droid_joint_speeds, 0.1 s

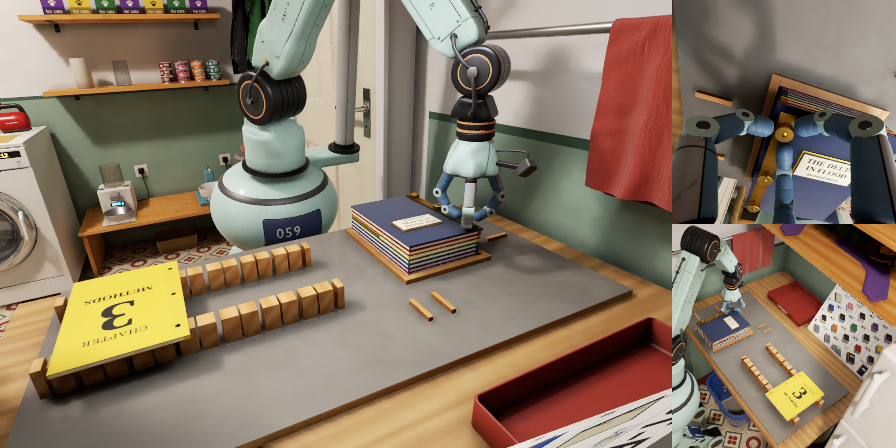R joints -28 24 111 -6 38 135, 386 220 78, 0 1 -100, -21 -98 -1, 24, tips 0 -20 132, 17 10 133, -17 10 132. Torso joints 257. Base. Camera 884 -243 363, -84 36 -40, 41 91 -4

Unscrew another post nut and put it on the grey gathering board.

[0.00, -0.01, 0.02, -0.01, -0.02, 1.86, 0.87, 0.000, 0.052, 0.000, -0.042, -0.013, 0.001, 0.034, -0.017, 0.004, 0.000, 0.000, 0.000, 0.00]
